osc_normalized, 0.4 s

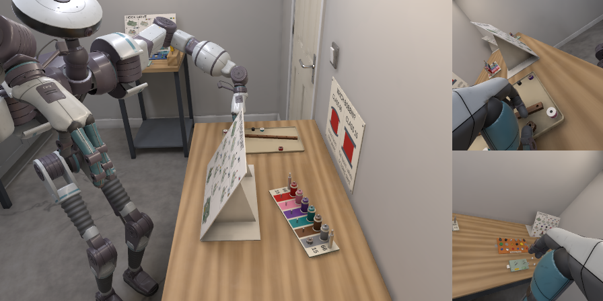R 637 -292 1269, 0 0 -100, 100 0 0, 119, tips 21 -14 152, 30 130 154, 6 130 155. L 289 620 822, 4 -5 -100, -65 75 -6, 8, tips 24 -38 133, 27 -78 135, 9 -54 93. Base. Camera 1231 -547 1643, -56 64 -53, 77 64 -4

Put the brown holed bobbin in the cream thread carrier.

[0.000, 0.000, 0.000, 0.000, 0.000, 0.000, -1.00, 0.000, 0.000, 0.000, 0.000, 0.000, 0.000, 0.000, 0.000, 0.000, 0.002, 0.001, -0.050, 0.000, 0.000, 0.000, 0.87, 0.000, 0.000, 0.000, 0.000, 0.000, 0.000, 0.000, 0.000, 0.000, 0.000, 0.000, 0.000]
